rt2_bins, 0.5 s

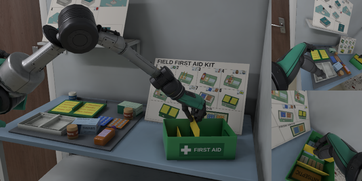R 354 -765 110, 26 -7 -96, 16 -98 11, 0, tips 15 40 124, 23 53 125, 5 52 125, -10 42 56, -22 42 51. L 438 34 289, -10 -83 -55, -98 17 -7, 96, tips 15 12 123, 21 -106 124, 4 -106 125, -13 -107 122, -28 -104 102. Base. Camera -598 -711 507, 94 16 -29, 16 -99 -1

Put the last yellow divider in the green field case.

0 128 128 107 128 128 128 255 128 128 128 128 128 128 128 128 128 128 128 128 128 128 128 128 128 128 128 128 128 0 128 128 128 128 128 128 128 128 128 128 128 128 128 128 128 128 128 128
